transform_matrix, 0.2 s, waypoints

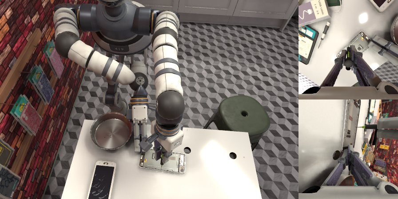R 579 156 23, 82 11 -56, 55 8 83, 0. L 631 232 91, 15 0 -99, -74 -66 -12, 10. Camera 891 196 745, -59 -3 -81, -8 100 2
right matrix: -0.138 0.550 0.824 0.579 0.990 0.079 0.113 0.156 -0.003 0.831 -0.556 0.023; gripper: 0.000
left matrix: 0.653 -0.742 0.152 0.631 -0.751 -0.660 0.004 0.232 0.098 -0.117 -0.988 0.091; gripper: 0.010

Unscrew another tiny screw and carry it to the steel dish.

right matrix: -0.138 0.556 0.820 0.579 0.990 0.081 0.111 0.156 -0.005 0.827 -0.562 0.020
left matrix: 0.214 -0.964 0.157 0.631 -0.976 -0.216 0.005 0.231 0.029 -0.155 -0.988 0.090; gripper: 0.000
